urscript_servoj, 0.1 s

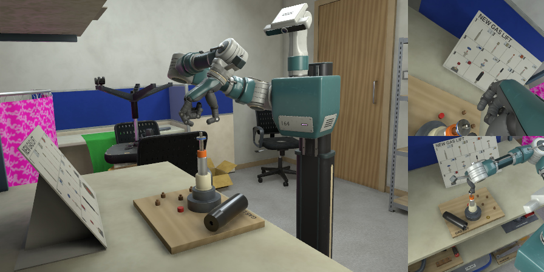R joints 113 29 -93 107 75 -103 103, 531 -43 256, 1 0 -100, 87 -50 1, 22, tips 16 21 107, 17 73 110, 6 44 75, -10 41 65, -22 39 59. Torso joints 658. Camera 1146 587 384, -70 -70 -17, -70 71 -5
servoj([1.9789, 0.4980, -1.6155, 1.8594, 1.3166, -1.7907, 1.7949])
rq_move(197)
set_thumb([0.016, 0.021, 0.107])
set_index([0.017, 0.073, 0.110])
set_middle([0.006, 0.044, 0.075])
set_ring([-0.010, 0.041, 0.065])
set_little([-0.022, 0.039, 0.059])
set_torso([0.658])

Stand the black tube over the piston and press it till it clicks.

rq_move(103)
set_thumb([0.017, -0.001, 0.123])
set_index([0.020, 0.097, 0.125])
set_middle([0.005, 0.070, 0.115])
set_little([-0.021, 0.039, 0.059])
